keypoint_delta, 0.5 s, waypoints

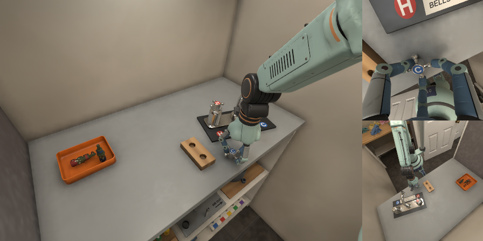R 207 465 392, 0 100 0, 88 0 -47, 40, tips 0 -28 146, 24 14 146, -24 14 146. Base. Camera 490, 3 64 77, 100 -5 0

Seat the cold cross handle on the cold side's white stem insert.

R511404516515500493486499508t500512495i486490493m514490493 B499500500
